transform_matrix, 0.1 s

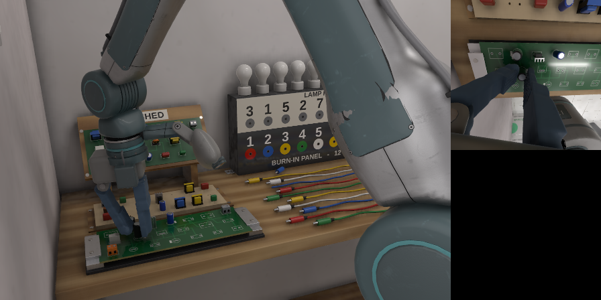R 512 64 41, -1 -8 -100, -57 -82 7, 15. Base. Camera -98 347 398, 75 -58 -32, -62 -78 -3
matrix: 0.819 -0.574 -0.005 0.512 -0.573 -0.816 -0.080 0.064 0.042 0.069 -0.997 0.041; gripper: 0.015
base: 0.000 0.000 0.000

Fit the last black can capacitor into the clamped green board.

matrix: 0.819 -0.574 -0.004 0.512 -0.573 -0.816 -0.080 0.064 0.042 0.068 -0.997 0.040; gripper: 0.009
